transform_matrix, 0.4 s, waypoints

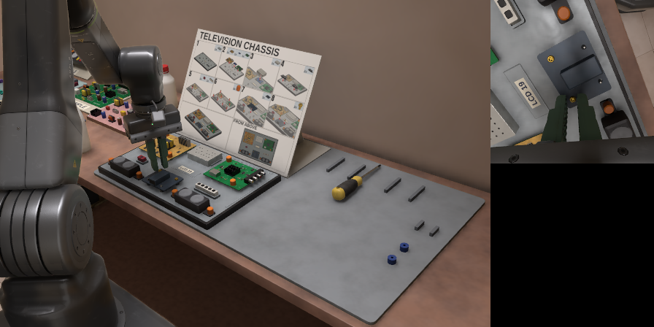R 450 259 759, 0 0 -100, -93 37 0, 11. Base. Camera -167 -620 1355, 61 61 -50, 68 -73 -7
matrix: -0.371 -0.929 0.000 0.450 -0.929 0.371 0.003 0.259 -0.003 0.001 -1.000 0.759; gripper: 0.011
base: 0.000 0.000 0.000

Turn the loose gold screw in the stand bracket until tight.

matrix: 0.534 -0.846 -0.002 0.450 -0.846 -0.534 -0.001 0.260 -0.001 0.002 -1.000 0.766
